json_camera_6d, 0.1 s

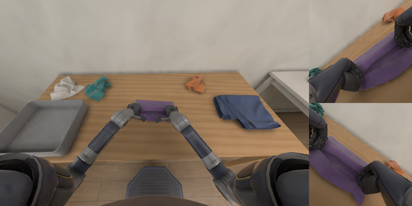R 81 83 713, -10 45 89, -4 -90 44, 0, tips 16 48 120, 20 61 126, 3 56 124, -12 53 122, -28 54 109. L -106 72 720, 12 45 88, -16 89 -43, 0, tips 16 -48 120, 17 -60 125, 3 -56 125, -13 -53 122, -27 -54 110. Base. Head 0 52. Camera 1427, 0 -62 -79
{"right": {"position": [0.081, 0.083, 0.713], "rotation": [-0.994, -0.007, -0.110, -0.043, -0.895, 0.443], "gripper": 0.000, "thumb": [0.016, 0.048, 0.120], "index": [0.020, 0.061, 0.126], "middle": [0.003, 0.056, 0.124], "ring": [-0.012, 0.053, 0.122], "little": [-0.028, 0.054, 0.109]}, "left": {"position": [-0.106, 0.072, 0.720], "rotation": [0.980, 0.086, -0.178, -0.157, 0.887, -0.435], "gripper": 0.000, "thumb": [0.016, -0.048, 0.120], "index": [0.017, -0.060, 0.125], "middle": [0.003, -0.056, 0.125], "ring": [-0.013, -0.053, 0.122], "little": [-0.027, -0.054, 0.110]}, "base": [0.000, 0.000, 0.000], "head": [-0.002, 0.902]}

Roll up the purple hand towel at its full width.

{"right": {"position": [0.082, 0.083, 0.714], "rotation": [-0.994, -0.008, -0.109, -0.042, -0.895, 0.445], "gripper": 0.000, "thumb": [0.020, 0.072, 0.106], "index": [0.019, 0.038, 0.116], "middle": [0.004, 0.046, 0.120], "ring": [-0.012, 0.051, 0.122], "little": [-0.028, 0.053, 0.109]}, "left": {"position": [-0.106, 0.073, 0.721], "rotation": [0.981, 0.086, -0.177, -0.156, 0.886, -0.437], "gripper": 0.000, "thumb": [0.019, -0.071, 0.107], "index": [0.020, -0.038, 0.116], "middle": [0.005, -0.047, 0.120], "ring": [-0.013, -0.053, 0.122], "little": [-0.028, -0.054, 0.110]}, "base": [0.000, 0.000, 0.000], "head": [0.000, 0.902]}
